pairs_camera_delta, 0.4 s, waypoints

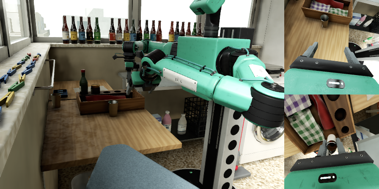R -86 -92 1407, -4 96 28, -11 -29 95, 31. L -12 -14 943, -27 48 83, 94 -6 34, 89. Camera 450, 3 -96 -28

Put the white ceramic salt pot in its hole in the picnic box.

R: position x=-12 y=-1 z=+51 rotation rx=+0.0 ry=+1.2 rz=+0.3 grip=-4 | L: position x=+0 y=+0 z=+0
